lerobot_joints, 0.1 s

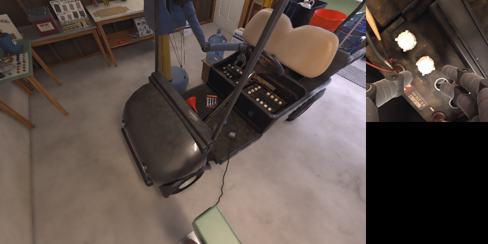R joints 20 22 22 69 62 -102 128, 648 -760 560, -1 0 -100, -78 62 0, 46, tips 0 -35 177, 15 33 178, -15 33 178. Torso joints 672. Base. Camera -934 -1977 1822, 29 51 -81, 87 -50 0
{"j1.pos": 19.6, "j2.pos": 22.0, "j3.pos": 22.4, "j4.pos": 68.9, "j5.pos": 62.5, "j6.pos": -102.3, "j7.pos": 127.8, "grip.pos": 30, "thumb_x.pos": 0.0, "thumb_y.pos": -35.4, "thumb_z.pos": 177.0, "index_x.pos": 15.2, "index_y.pos": 33.4, "index_z.pos": 178.0, "middle_x.pos": -15.2, "middle_y.pos": 32.8, "middle_z.pos": 177.7, "t1.pos": 671.5, "forward.pos": 0.0, "left.pos": 0.0, "turn_left.pos": 0.0}

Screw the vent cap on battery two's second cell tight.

{"j1.pos": 17.8, "j2.pos": 20.4, "j3.pos": 25.2, "j4.pos": 72.7, "j5.pos": 52.6, "j6.pos": -102.3, "j7.pos": 112.8, "grip.pos": 31, "thumb_x.pos": 0.0, "thumb_y.pos": -35.5, "thumb_z.pos": 177.0, "index_x.pos": 15.2, "index_y.pos": 34.2, "index_z.pos": 178.3, "middle_x.pos": -15.2, "middle_y.pos": 33.2, "middle_z.pos": 177.7, "t1.pos": 671.6, "forward.pos": 0.0, "left.pos": 0.0, "turn_left.pos": 0.0}
